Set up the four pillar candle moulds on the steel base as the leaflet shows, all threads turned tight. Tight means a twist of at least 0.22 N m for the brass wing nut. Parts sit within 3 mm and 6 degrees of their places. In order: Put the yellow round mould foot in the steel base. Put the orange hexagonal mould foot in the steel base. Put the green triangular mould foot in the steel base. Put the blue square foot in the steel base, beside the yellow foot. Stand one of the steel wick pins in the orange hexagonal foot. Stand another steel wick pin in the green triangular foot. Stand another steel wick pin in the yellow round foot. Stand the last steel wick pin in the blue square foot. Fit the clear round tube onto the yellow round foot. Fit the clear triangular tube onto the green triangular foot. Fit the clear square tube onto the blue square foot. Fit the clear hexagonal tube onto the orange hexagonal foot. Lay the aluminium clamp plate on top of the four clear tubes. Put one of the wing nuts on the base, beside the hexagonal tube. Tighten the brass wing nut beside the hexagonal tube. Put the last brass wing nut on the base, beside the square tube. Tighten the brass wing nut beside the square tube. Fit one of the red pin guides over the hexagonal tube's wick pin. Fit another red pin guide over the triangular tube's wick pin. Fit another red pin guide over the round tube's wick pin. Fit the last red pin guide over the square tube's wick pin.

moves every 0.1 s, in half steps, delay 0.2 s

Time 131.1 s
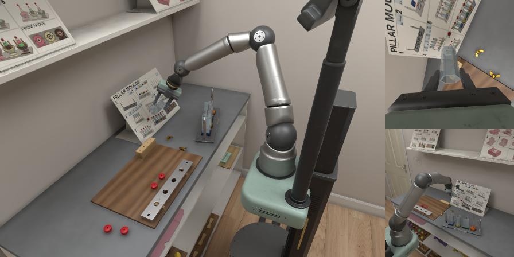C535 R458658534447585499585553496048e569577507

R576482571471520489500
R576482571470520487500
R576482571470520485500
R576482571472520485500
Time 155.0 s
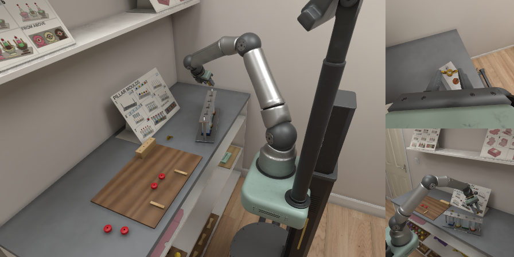C535 R520664600545573551576498435041e552586512

R503506506
hold
hold
hold
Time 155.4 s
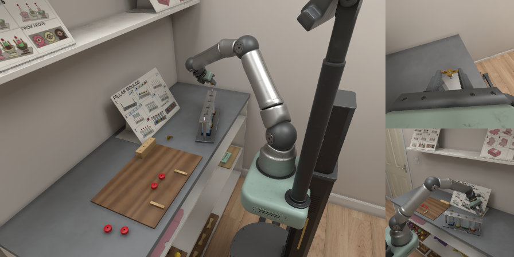C535 R522666604546571553576500435041e552587514

hold
R500518500
R500534500500498500500
R500538500
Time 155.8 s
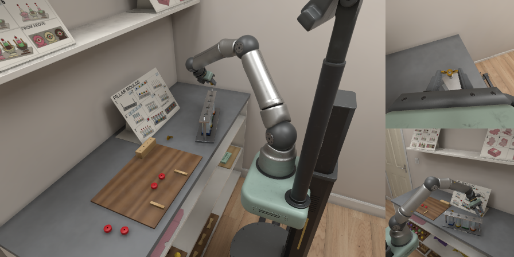C535 R522668604546571553576500435041e552587514

R500534500
R500530500
R500524500
R502514500
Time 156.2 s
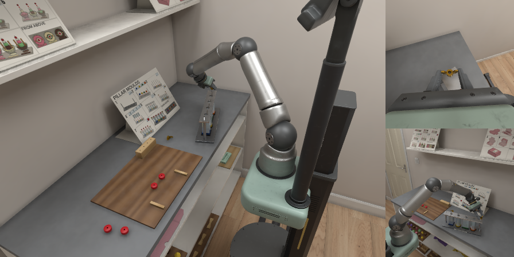C535 R522676604545571554576500436041e550590516

hold
hold
R500502502500500500511
hold
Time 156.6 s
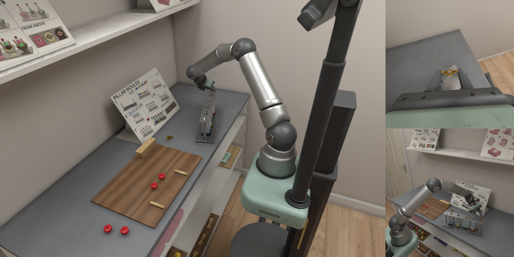C535 R522677604545571554577500436041e550590516

hold
hold
R498500496492500505500
R495500492483500514500
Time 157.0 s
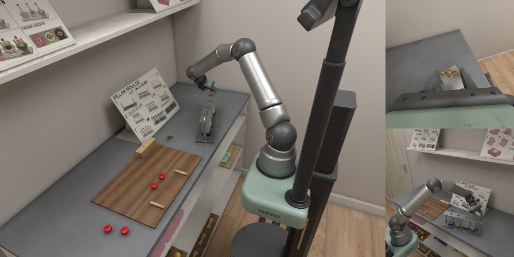C535 R522677604545571554577500436052e550590516

R495498490476502521500e538498514
R493500491474500523500
R491500491474500523500
R491500489472500521500
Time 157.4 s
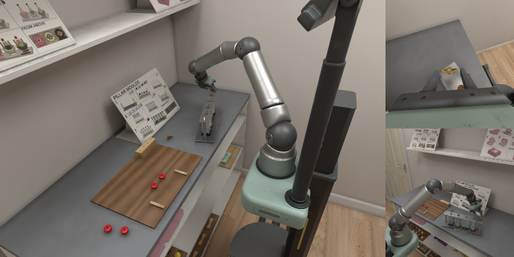C535 R521677602533586540576500436052e557590518

R491500489472500521500
R491500491474500523500
R493498491474500523500
R495500492474500521500
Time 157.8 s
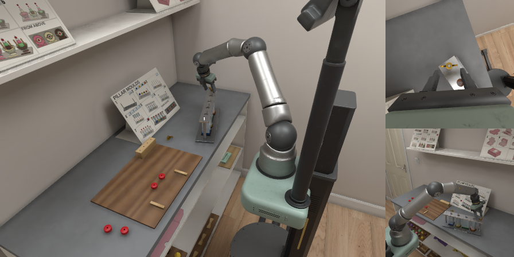C535 R518677600518596521576500435052e564592522

R496500496474500521460
R498500498474500523460
R500500500480500518460
hold
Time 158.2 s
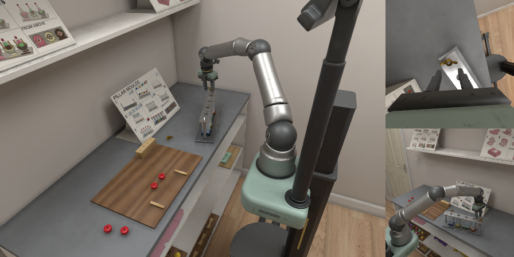C535 R518677599504600504576500436012e570597527

hold
R500500500498500500500
hold
R500502500500500500500
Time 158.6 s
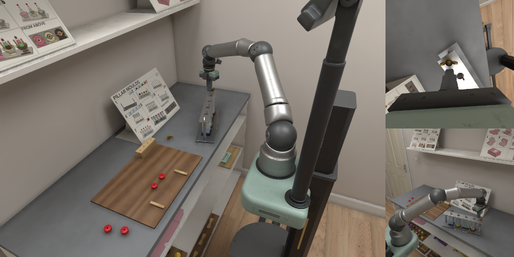C535 R518677599500600500577500436000e571598529

hold
hold
hold
R491502527500508500500
R487502552500516500500
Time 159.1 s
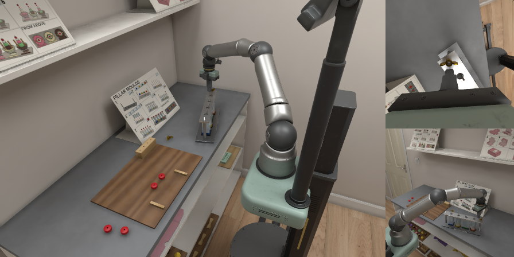C535 R518677599500600500577500436000e571598529

R510504555500518500500
R540500540500518500500
R558500514502518500500
R558502482502518500500
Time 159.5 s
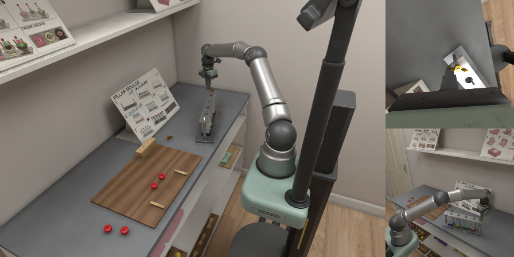C535 R520677609500600499568500426000e568606533

R535498452500518500500e541450470
R506498441500518498500e523454469
R467500451500518498500
R445500474500518500500
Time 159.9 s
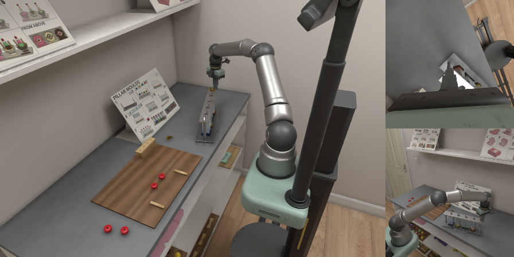C535 R527677601500600500557500418000e576597528

R441500508498516500500
R456500539500516500500
R486502556500518500500
R520502556500518500500
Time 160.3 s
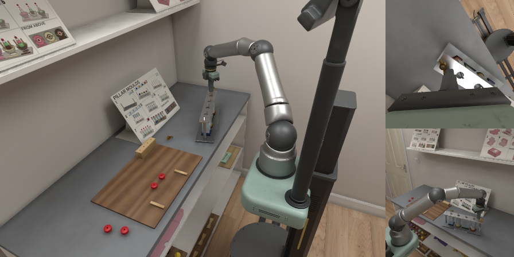C535 R518677601501600500547499412000e568600530

R550502535500518500500
R563500504502518500500
R551500471502518500500
R524500445500518500500
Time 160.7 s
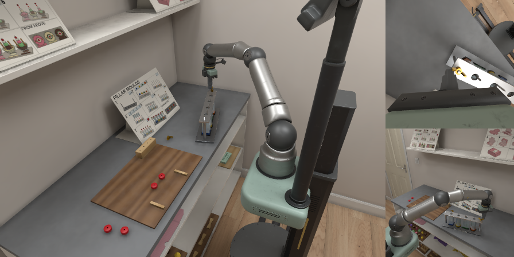C535 R524678609500600500533500405000e569603532

R490500443500516500500
R461498456500516500500
R440500488498518500500
R440502518498518500500
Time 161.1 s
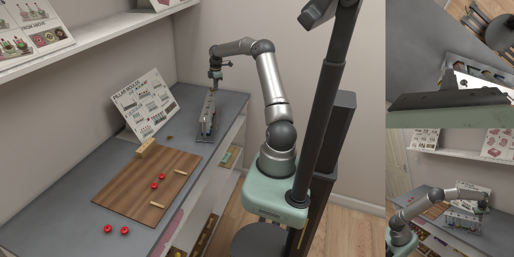C535 R525678599500600501521501402000e572594525

R465502546500518500500
R500500558500516500500
R533502549500516500500
R555502526500518500500
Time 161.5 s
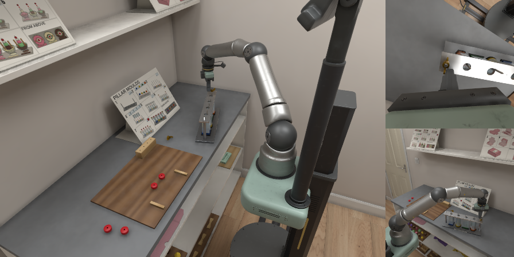C535 R517677606500600500506500400000e564603531

R557500490502518500500e545468487
R548500461502518500500e545448471
R512498442500518500500
R480500444500518498500
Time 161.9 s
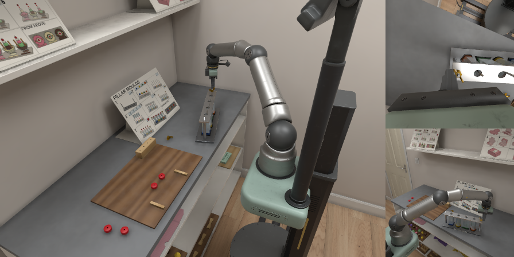C535 R527678606500600500492500400000e571598529

R450500467500516500500
R439500498498516500500
R451500531498518500500
R474502555500518500500
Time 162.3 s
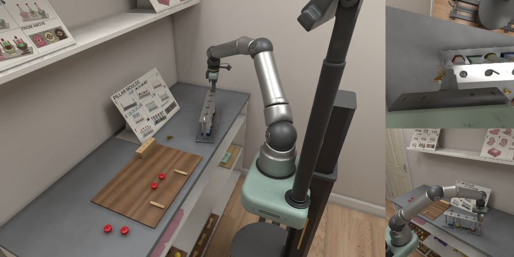C535 R521678599500600501481501402000e567595526

R512502557500518500500
R541502544500518500500
R560500512502518500500
R558500478502518500500
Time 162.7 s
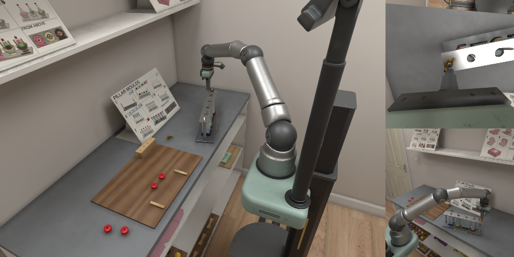C535 R518678608500600499467499406000e563604531

R533500452500518500500
R502500441500518500500
R467500453500516500500
R445500476500516500500
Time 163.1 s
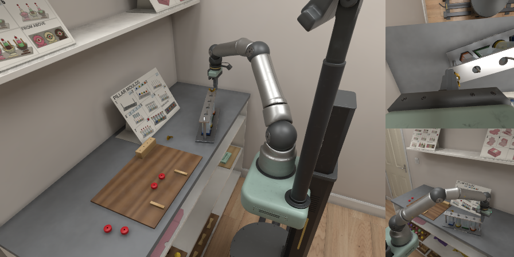C535 R527678603500600500454500411000e568594525

R441502512498518500500
R451502535498516500500
R471502531500510500500
R491500513
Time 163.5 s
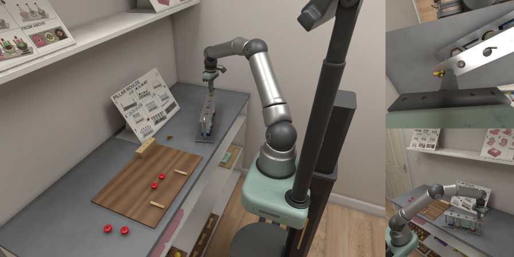C535 R516678602500600499442500419000e561598527

hold
hold
hold
R500484502
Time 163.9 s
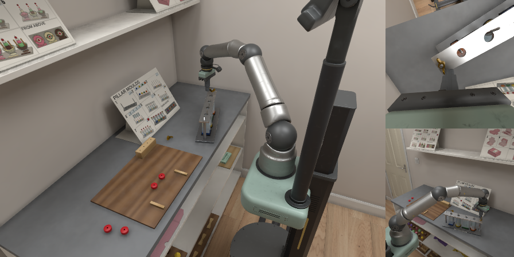C535 R515678604500600500441500420000e560600528

R502470502500498500500
R514472501500494500500e516490498
R526486501500490500523
R532498503500488500500
